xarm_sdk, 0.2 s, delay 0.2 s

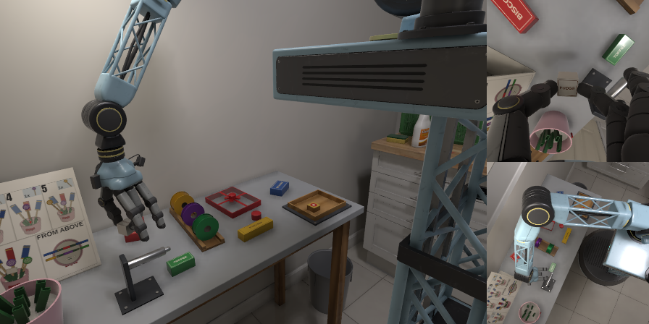R 544 429 155, 0 1 -100, -90 -44 -1, 29, tips 0 -28 176, 30 95 176, 0 24 178, -30 95 176. Camera -184 576 546, 75 -57 -34, -62 -78 -5
arm.set_servo_cartesian([544.1, 428.9, 155.3, -179.4, 0.6, -64.2])
arm.set_gripper_position(163)
arm.move_thumb(0.0, -28.1, 175.8)
arm.move_index(30.3, 95.0, 176.3)
arm.move_middle(0.0, 24.4, 177.6)
arm.move_ring(-30.3, 94.9, 176.2)

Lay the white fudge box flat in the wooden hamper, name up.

arm.set_servo_cartesian([531.6, 373.4, 166.6, -179.7, 0.3, -82.1])
arm.set_gripper_position(82)
arm.move_thumb(0.0, -20.5, 173.8)
arm.move_index(30.3, 94.9, 176.4)
arm.move_middle(0.0, 13.3, 174.2)
arm.move_ring(-30.3, 94.5, 176.3)
